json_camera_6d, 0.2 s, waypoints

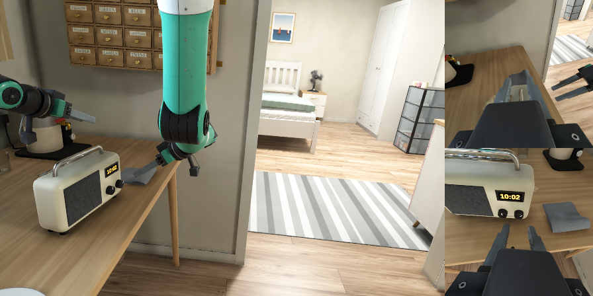R -247 72 888, -80 45 38, 28 -28 92, 35. L -382 -82 802, 23 12 96, 96 14 -25, 29. Base. Camera 494, 6 -94 -33
{"right": {"position": [-0.247, 0.072, 0.888], "rotation": [-0.523, -0.847, -0.094, 0.280, -0.275, 0.920], "gripper": 0.035}, "left": {"position": [-0.382, -0.082, 0.802], "rotation": [0.170, -0.982, 0.085, 0.958, 0.144, -0.248], "gripper": 0.029}, "base": [0.000, 0.000, 0.000]}

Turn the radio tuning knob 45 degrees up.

{"right": {"position": [-0.225, 0.060, 0.878], "rotation": [-0.523, -0.847, -0.095, 0.277, -0.274, 0.921], "gripper": 0.035}, "left": {"position": [-0.378, -0.116, 0.799], "rotation": [0.144, -0.989, -0.031, 0.957, 0.148, -0.248], "gripper": 0.029}, "base": [0.000, 0.000, 0.000]}
